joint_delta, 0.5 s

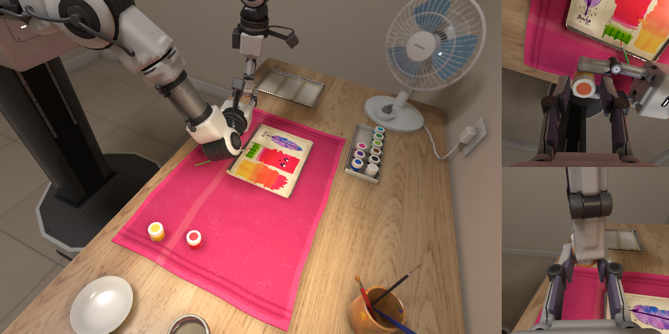R joints 97 -20 63 100 -86 33, 580 157 900, -17 98 0, 98 17 0, 27. L joints 135 -14 95 15 -40 -162, 581 159 931, 0 0 -100, 33 -95 0, 38. Torso joints 620. Camera 819 -437 1301, -22 64 -74, 91 41 9

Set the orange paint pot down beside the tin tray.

R500500500500500500491 L499502499500499841462
